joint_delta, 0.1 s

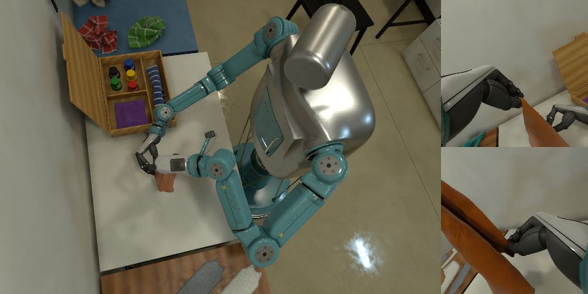R joints 36 8 -32 71 82 -37 14, 559 53 150, -14 94 -31, 99 15 0, 0, tips 15 40 125, 23 48 125, 6 48 126. L joints 65 35 -45 124 33 -85 67, 533 96 362, 32 -34 -88, -94 0 -34, 0, tips 14 -38 125, 23 -47 125, 5 -49 126. Torso joints 322. Base. Camera 531 404 1275, -20 -33 -92, -96 23 12

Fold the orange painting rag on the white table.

R501522488540454502556500t503523490i497488495m500492495 L497507501498506516485500t503476491i495513494m500508496 B500500500
